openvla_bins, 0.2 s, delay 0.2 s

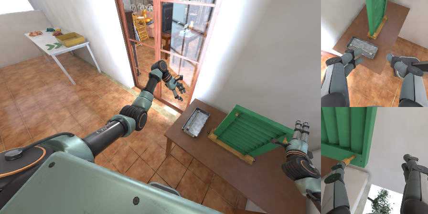R 688 144 554, 67 -42 61, -6 -85 -52, 126, tips 0 -79 144, 12 74 146, -12 73 147. L 143 -79 713, 64 59 49, -25 76 -59, 54, tips 0 36 145, 12 -35 146, -12 -35 146. Base. Head 17 50. Camera 980, 0 -64 -77

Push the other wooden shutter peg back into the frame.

132 124 131 128 128 128 255 128 130 128 128 128 128 128 128 128 128 128 128 128 128 128 110 128 128 128 128 128 128 128 128 128 128 128 128 128 128
